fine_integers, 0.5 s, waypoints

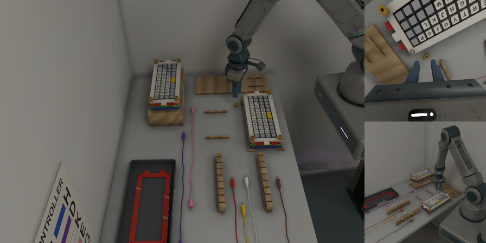R 452 -175 73, 0 -1 -100, 52 85 -1, 26. Base. Camera 739 930 980, -4 -73 -68, -99 12 -7
45159,-17522,7250,8479,30241,-166,2607,0,0,0

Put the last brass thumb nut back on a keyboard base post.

45469,-17419,2955,2313,31343,-162,2607,-8,0,-4
